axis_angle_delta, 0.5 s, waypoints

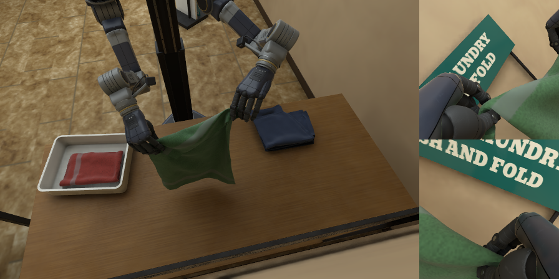R 674 -83 450, 24 36 -90, 97 0 26, 0, tips 15 38 125, 23 53 127, 5 53 128, -12 47 121, -27 49 109. L 673 174 554, 35 -26 -90, -61 67 -43, 0, tips 24 -57 120, 21 -74 125, 5 -46 125, -13 -56 122, -28 -58 109. Base. Camera 1041 16 1079, -50 9 -86, 20 98 -1

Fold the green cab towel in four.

right position: 0.0 0.0 0.0; gripper: 0.0; thumb: 0.3 2.9 -1.2; index: -0.4 -1.7 -0.7; middle: -0.1 -1.2 -0.6; ring: 0.0 0.0 0.0; little: 0.0 0.0 0.0
left position: 0.0 0.0 0.0; thumb: -0.6 -1.1 -0.6; index: 0.0 0.7 -0.1; middle: 0.0 0.6 -0.3; ring: 0.0 -0.1 0.0; little: 0.0 0.0 0.0
base: 0.0 0.0 0.0
